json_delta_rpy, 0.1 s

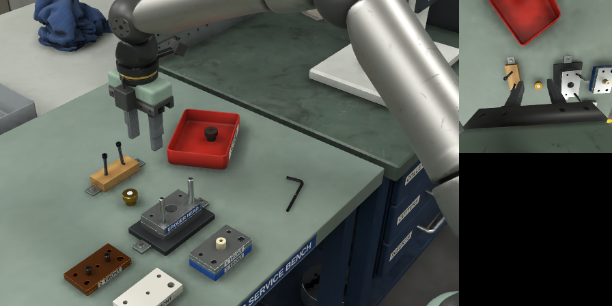R 681 -37 117, 0 -1 -100, -100 0 0, 48. Camera -35 583 741, 53 -63 -58, -77 -64 0

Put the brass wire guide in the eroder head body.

{"arm": {"position": {"x": -1.1, "y": 14.4, "z": -7.7}}}
